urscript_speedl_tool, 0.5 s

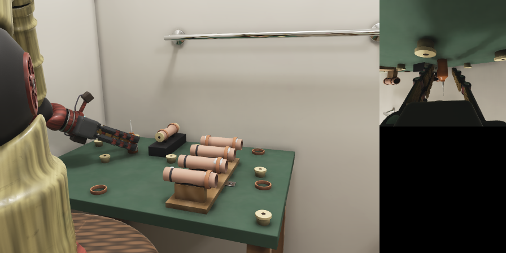R -201 292 953, 69 47 55, -63 0 78, 52. Camera 336, -1 26 97, 100 2 0

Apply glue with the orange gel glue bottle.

speedl(in_tool([-0.004, 0.000, 0.016, -0.01, 0.00, -0.01]), a=5)
rq_move(202)
